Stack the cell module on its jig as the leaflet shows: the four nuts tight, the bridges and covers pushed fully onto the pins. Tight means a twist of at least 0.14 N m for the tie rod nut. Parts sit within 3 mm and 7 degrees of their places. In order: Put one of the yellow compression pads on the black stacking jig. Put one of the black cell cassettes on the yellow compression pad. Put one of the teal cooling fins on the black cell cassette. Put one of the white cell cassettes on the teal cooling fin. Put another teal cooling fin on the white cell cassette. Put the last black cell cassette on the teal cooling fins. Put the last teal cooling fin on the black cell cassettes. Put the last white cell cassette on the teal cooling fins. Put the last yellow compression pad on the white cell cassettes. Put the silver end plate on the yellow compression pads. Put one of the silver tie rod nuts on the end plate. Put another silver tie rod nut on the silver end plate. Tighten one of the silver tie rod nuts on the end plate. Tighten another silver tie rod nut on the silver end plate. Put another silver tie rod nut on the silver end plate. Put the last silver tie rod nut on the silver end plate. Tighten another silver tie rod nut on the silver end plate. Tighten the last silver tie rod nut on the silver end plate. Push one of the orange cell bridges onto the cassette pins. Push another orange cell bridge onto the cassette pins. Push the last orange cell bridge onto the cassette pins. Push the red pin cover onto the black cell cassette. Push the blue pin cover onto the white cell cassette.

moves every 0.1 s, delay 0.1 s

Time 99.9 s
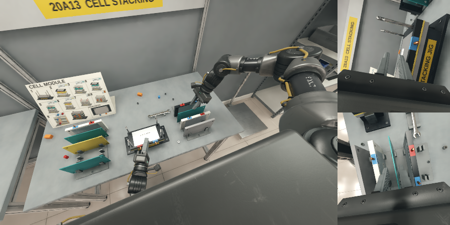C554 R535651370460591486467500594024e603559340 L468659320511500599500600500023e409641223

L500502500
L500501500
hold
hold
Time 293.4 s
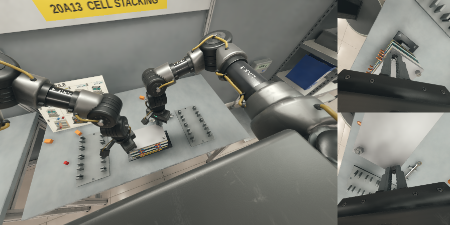C554 R485648336500600501414499552012e537554351 L450648303500600500442500581012e402542303

R497500497499559501500e500503500 L500500499500559500500
R497500497499558501500e500502500 L500500499500558499500
R497500497499559501500e501498500 L500500499500559499500
R497500497499559501500 L500500499499559500500
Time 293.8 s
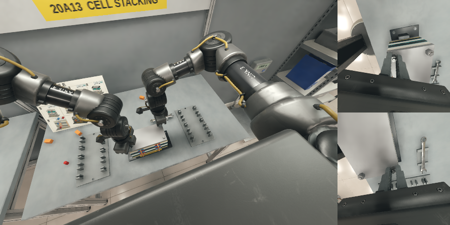C554 R485648336500600501478499597012e537554351 L450648303500600500518500598012e404539303

R497500498499559501500 L500500499499559500500
R497500498500555501515e502504500 L500500500500555500514e506492501
R497500498500537502508 L500499500500537499508
R497500499 L500499500500516500500
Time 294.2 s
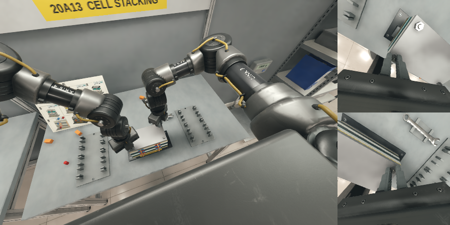C554 R485648336500600500554499584012e537555351 L450648303500600500583500556012e406536303

hold
R500500500500500500500
L500500500
R500500500500496500500 L500500499500496500500
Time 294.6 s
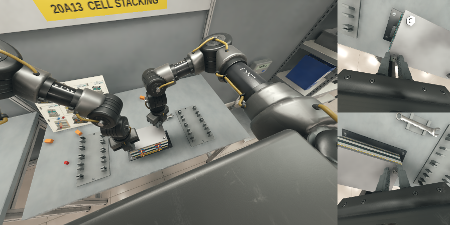C554 R484648336499600501565500576020e538555351 L451648303500600500590500544020e407535304

R500500500500478500500e498494500 L499500499500478500500
R500500500500457500500 L499500500500457500500
R500500500500444500500 L500500500500444500500
R500500500500440500500e495488500 L500500500500441500500
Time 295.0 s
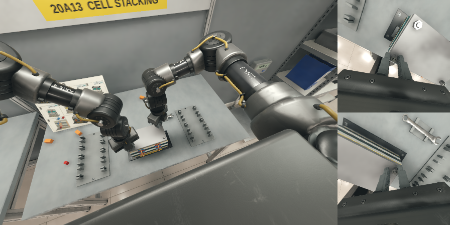C554 R484648336499600500542500591020e537553352 L450648303500600500575500567020e406536304

R500500499500441500500 L500500500500440500500
R500499499501441500500 L500500500500441500500e495505499
R500500499501440500500 L501500499500440500500
R500500500501440500500 L500500500500440500500
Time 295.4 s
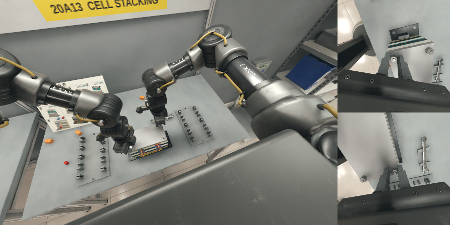C554 R484648336499600500464500593020e536549351 L450648303500600499504501600020e403540303

R500499501500441500500e494487498 L500500500500441500500
R500500500500441500500 L500500500500441500500
R500500500501441500500 L500500500500441501500e499505500
R500500499501441500500 L500500500500441501500
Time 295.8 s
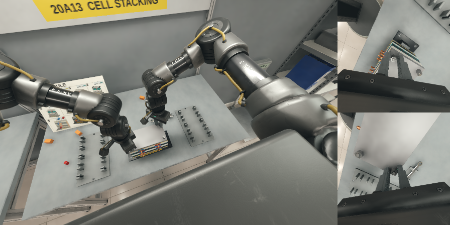C554 R484649336499600500408499538020e533545350 L451649303501600499430501572020e401543303

R501499500500440500500 L500500500500440501500
R500499500500440500500e493488497 L501500499500440500500
R500500500500441500500e496493498 L500500500500441500500
R500500500501441500500e498498499 L500500500500441500500
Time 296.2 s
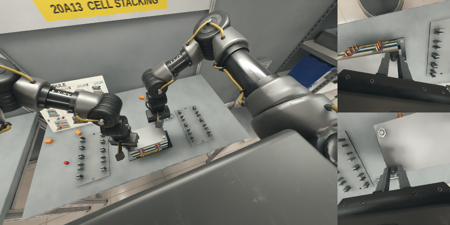C554 R484648336499600500409499459020e531541350 L450648303500600499400500499020e399546302

R500500500501441500500 L499500500500441501500
R500499500500441500500e500501500 L501500500500441501500e499504501
R500500500500441500500 L501500500500441501500
R501500500500441500500e500500500 L500500499500441500500
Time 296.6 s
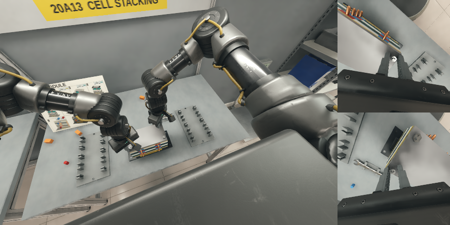C554 R484648336499600500466500406020e531540349 L451648303500600499431500427020e398548302

R500500500501441500500e500502500 L500500499500441500500
R500500499500441500500 L499500499500441500500
R500500499500441500500e501501500 L500500500500441500500
R500499501500441500500e500500500 L500500500500441501500
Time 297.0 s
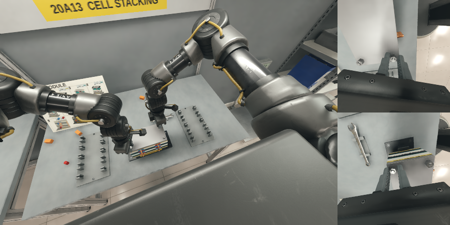C554 R484648336499600500544501410020e531540349 L451648303500600499505499400020e397551301

R500500500500441500500 L501500500500441501500
R500500500500445500500 L501500500500445500500e498505499
R500500500500463500500 L500500500500463500500
R500500500500484500500 L499500500500484500500
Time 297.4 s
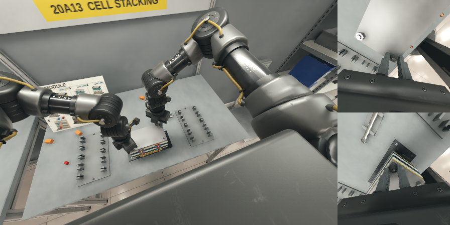C554 R484648336499600500595501468020e530539349 L451649303500600499574500433020e396554301

hold
R501500500500500500480 L500500500500500500480
hold
hold
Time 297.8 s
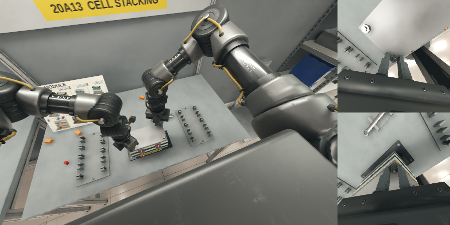C554 R484648336499600500598501482020e530538349 L451648303500600499583500444020e396554301

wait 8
L499499499
hold
hold
R499500500500521500500 L499499499500521500500
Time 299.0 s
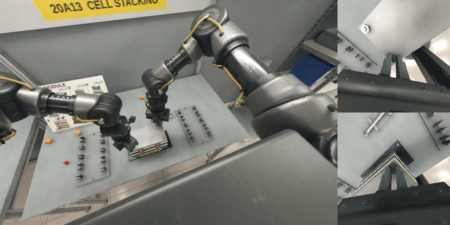C554 R484648336499600500598501482012e529538349 L450648303500600499583500444012e396554301

R499500500500543500500 L499499499500543500500
R499500499500556500500 L499499499500556500500e502493501
R499500499500557500500 L499499499500557500500
R499500499500557500500 L499499499500558500500e504490502
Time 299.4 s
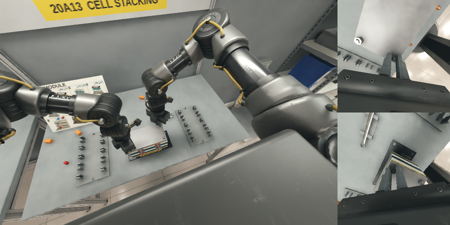C554 R484648336499600500580500440012e531541349 L450648303500600500550500413012e396553301

R499500499500557500500 L499499499500557500500
R500500499500557500500 L499499499500558500500
R500500499500557500500e505508502 L499499499500558500500
R500500498500557500500 L499499499500558500500
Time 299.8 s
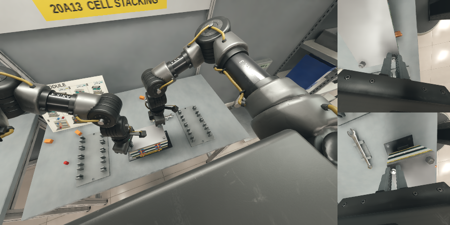C554 R484648336500600500515500401012e533545350 L450648303500600500475500403012e397550301

R500500498500557500500 L499499499500557500500e502491501
R500500498500557501500 L499499499500557500500
R500500497500557501500 L499499499500557500500
R500500497499557501500 L499499499500558500500e503492501
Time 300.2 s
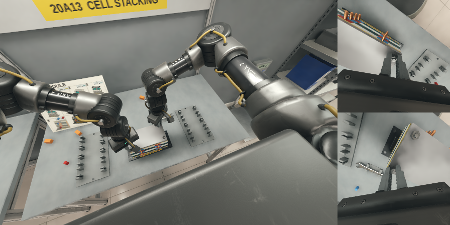C554 R484648336499600501441500419012e535549351 L450648303500600500414500449012e398547302

R499500497499558500500 L499499499500558500500
R499500497499558500500 L499499499500558500500
R499500496499557500500e502508500 L499499499500558500500e503491501
R499500496499557501500e499498500 L499499499500558500500
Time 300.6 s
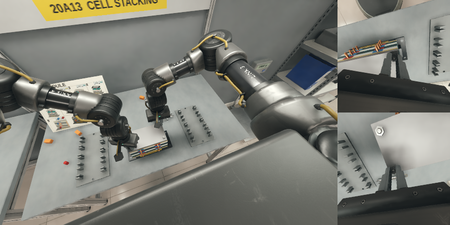C554 R484648336500600501401500484012e537554351 L450648303500600500403500524012e399545302

R498500496499555501500e500497500 L499499499500555500500
R498500496499542501500 L499499499500542500500
R498500496499528501500 L499499499500528500500
R498500497499519501500 L499499499500520500500
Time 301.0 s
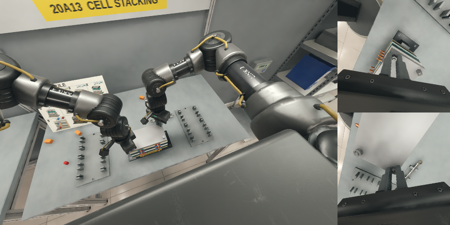C554 R485648336500600501415499552012e537554351 L450648303500600500442500582012e401542303

R498500497499517501500 L499499499500518500500
R497500497499517501500 L499499499500517500500
R497500497499518501500e500501500 L499499499500517500500
R497500497499517501500e499495500 L499499499500517500500
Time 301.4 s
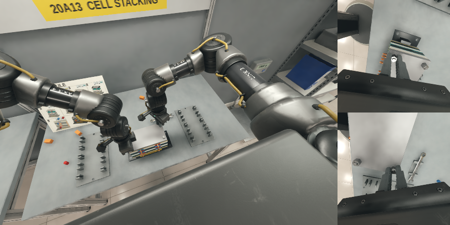C554 R485648336500600501431499572012e538555351 L450648303500600500465500594012e402541303

R497500497499516501500e498492500 L499499499500517500500
R497500497499513501500 L499499499500513500500
R497500497499509501500 L499499499500509500500
R497500497499506501500 L499499499500507500500
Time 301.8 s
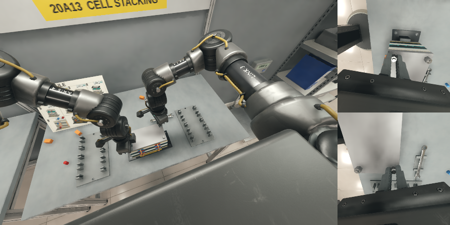C554 R485648336500600501448499585012e537553351 L450648303500600500486500599012e402540303

R499500499500497500500 L499500499500498500500
hold
hold
hold
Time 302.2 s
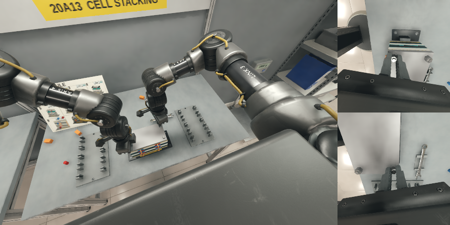C554 R485648336500600501449499586012e537553351 L450648303500600500487500599012e402540303

hold
R499500499500504500500
R499500499500509500500
R499500500500512500500
R500500499500500500500 L500500499500500500500
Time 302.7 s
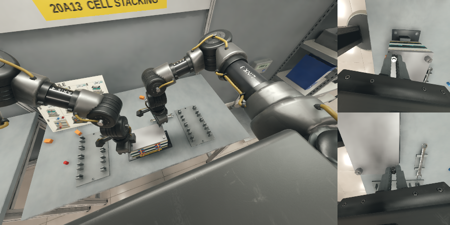C554 R485648336500600501452500588012e537553351 L450648303500600500486500599012e402540303

R500500499500495500500
hold
hold
hold
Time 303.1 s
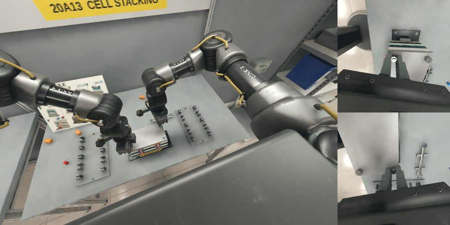C554 R485648336500600501452500588012e537553351 L451648303500600500486500599012e403540303

R500500500500499500514 L499500499500500500514
hold
hold
L500500500
hold
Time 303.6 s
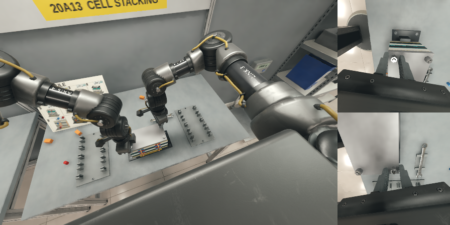C554 R485648336500600501452500588026e537553351 L450648303500600500486500599026e402540303

R500496500 L501496500
R500491500500500500540 L500491500500500500520
R505481501500501501540 L493486500500496500500
R513473503499501503540 L483484499501489499500
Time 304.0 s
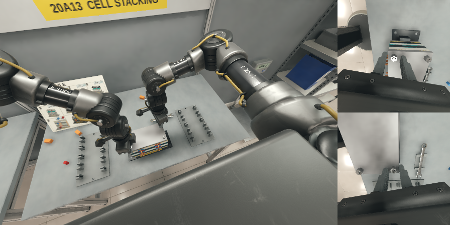C554 R485646336500600501452500588026e538552351 L450647303500600500486500599040e402539303

R524467508499502505540 L467488498502480498500
R534466512498502507540 L453496497502472497500
R541467514497503508535 L444504497502467497500
R544468515497503509500e578482495 L441506497502465497500
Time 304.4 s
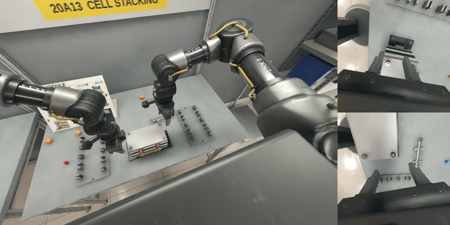C554 R493635339494600500454498589079e552545353 L439642303502600502463499593046e389536296

R545469515497503510500e579484488 L441507497503464497500e440515453
R547470516497504510500 L440506497503464497500
R548471516497504510500 L439507496503464497500
R547473516497503510500 L439507497503465498500
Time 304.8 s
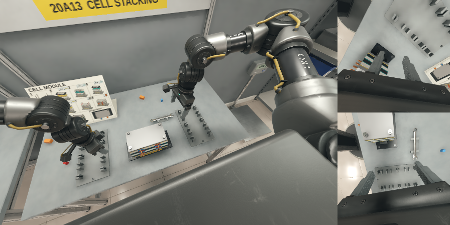C554 R511622345481598497458495591099e583539348 L416645302505600507424499565046e365541279

R547475516498503510500 L440508498504465498500e464515448
R546477516498503510500 L439508498504464499500e469517449
R536482513498503508500 L438509497504464500500
R525487509499502505500 L438509497504464501500
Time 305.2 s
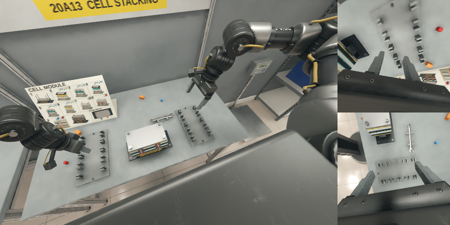C554 R530612351467594495463492593099e610539335 L392648301503599513402500521046e350546259

R513493505499501502500 L438509497504465501500
L437509498505465501500
L437509497504464501500
R499501500500500500500 L438510496504464502500e494504482
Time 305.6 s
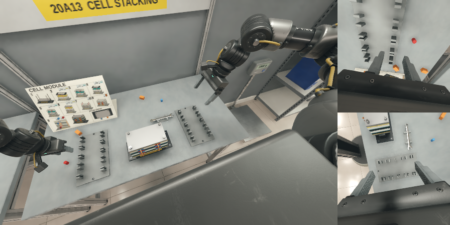C554 R537609354462592494465492593099e618540330 L367651301494598518404499473046e344550244

L438509496504465503500
R501500500 L438510496503465504500
L438510496502465504500
L439511495502465504500
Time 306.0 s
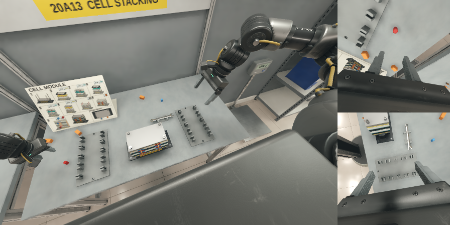C554 R537608354462592494465492593099e618539330 L343655299483597517428499431046e342553239

L439512495502464504500
L439512495502464504500
L441511495501465504500
L444510495501467504500e512518531
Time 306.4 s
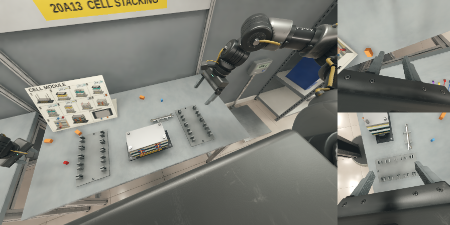C554 R537608354462592494465492593099e618539330 L318660297472596508469499405046e343558242

L456508497501474504500e513516530
L469506498501482503500
L483503499501490502500
L494501500500496501500
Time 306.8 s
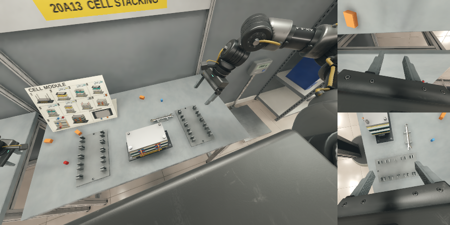C554 R537609354462592494465492593099e618539330 L300663296467594498505500400046e348564252

hold
hold
hold
L500500500
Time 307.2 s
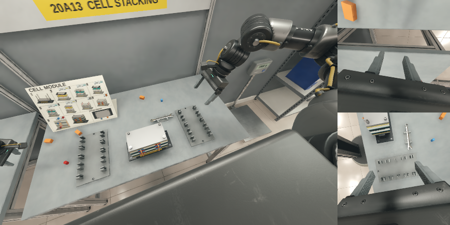C554 R537609354462592494465492593099e618540330 L298664296466594497509500400046e349565254

hold
B504500493
B513500478
R501501501 L501500503 B522499463
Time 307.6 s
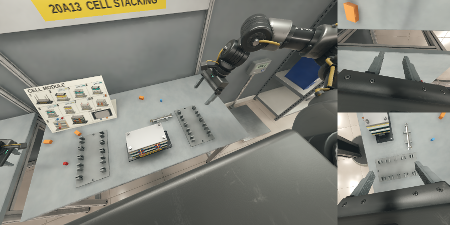C554 R537608354462592494465491593099e617540331 L298664296466594497509500400046e349565253

B525499459
B520500469
B510500485
L499499493
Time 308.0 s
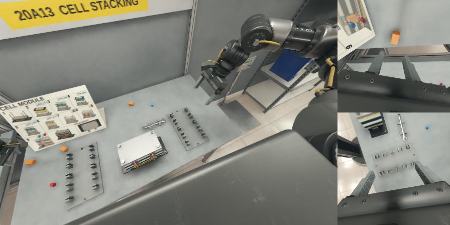C555 R537610353462592494465492593099e617539327 L298664295466594496509499400046e349565250

hold
hold
hold
hold
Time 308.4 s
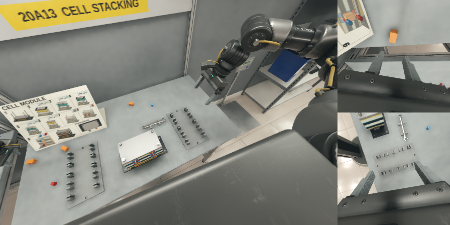C554 R537608354462592495465491593099e618540332 L298664297466594497509501400046e349566256

R500503506
hold
hold
hold
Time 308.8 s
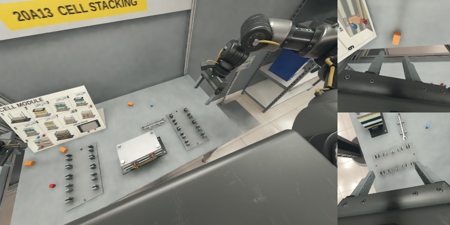C554 R537609354462592494465492593099e617540329 L298664296466594497509500400046e349565253

hold
L501505502
L501510501
L500519499
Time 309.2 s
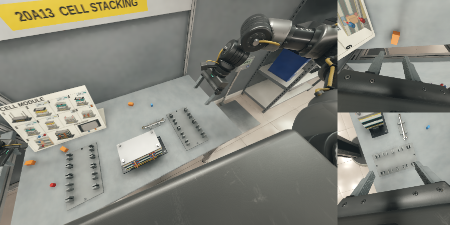C554 R537609354462592494465492593099e617540330 L298665296466594497509500400046e349566254

L499524498
L499522498
L499516499
hold
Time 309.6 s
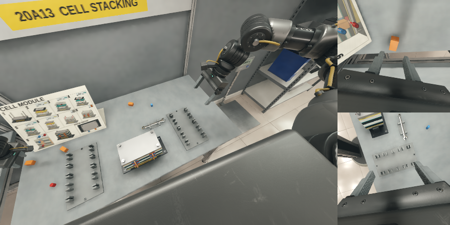C554 R537609354462592494465492593099e618540330 L298673295466594497509500400046e352572257

L501503501
hold
hold
hold
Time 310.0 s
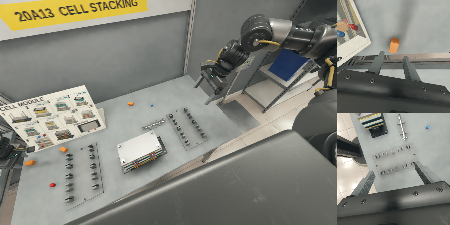C554 R537609354462592494465492593099e617540330 L298674295466594497509500400046e353574257

L500503500500500500489
L501508501
L502514502
L502518502500499501500
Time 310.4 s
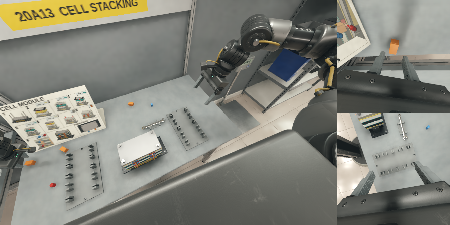C554 R537609354462592494465492593099e618540330 L298676296466594497509500400036e353575258

L502519501
L501517501
L500512500
L500508500
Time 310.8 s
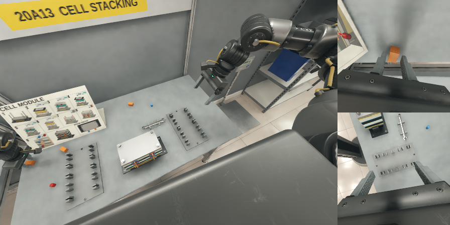C554 R537609354462592494465492593099e618540330 L299683296466594497510500400035e358582261

L499503500500500500500
hold
hold
L500500499500500500465
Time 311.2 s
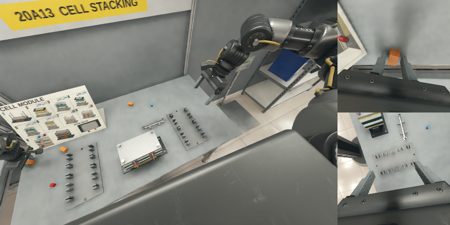C554 R537609354462592494465492593099e618540330 L299685296466594497510500400035e361585263

hold
hold
hold
hold
